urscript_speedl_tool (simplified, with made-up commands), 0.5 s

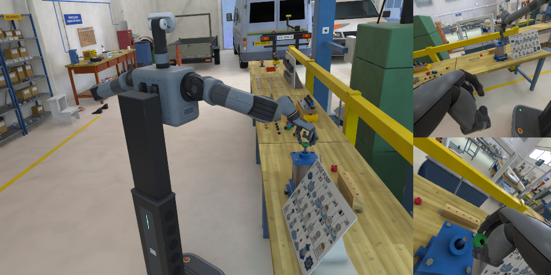R 441 620 1366, 0 100 0, 93 0 -36, 30, tips 18 24 123, 25 69 124, 6 71 124, -14 43 56. L -315 540 1861, -1 90 -43, -100 0 2, 10, tips 18 -28 108, 26 -65 109, 6 -44 74, -13 -40 67. Base. Camera 933, -3 38 92, 100 7 0

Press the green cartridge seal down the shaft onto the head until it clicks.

right: speedl(in_tool([0.055, -0.003, 0.021, -0.02, 0.00, 0.00]), a=5)
right: rq_move(216)
right: set_thumb([0.000, 0.000, 0.000])
right: set_index([0.000, 0.000, 0.000])
right: set_middle([0.000, 0.000, 0.000])
right: set_ring([0.000, 0.000, 0.000])
left: speedl(in_tool([0.000, 0.000, 0.000, 0.00, 0.00, 0.00]), a=5)
left: rq_move(228)
left: set_thumb([0.000, 0.000, 0.000])
left: set_index([0.000, 0.000, 0.000])
left: set_middle([0.000, 0.000, 0.000])
left: set_ring([0.000, 0.000, 0.000])
set_base([0.000, 0.000, 0.000])
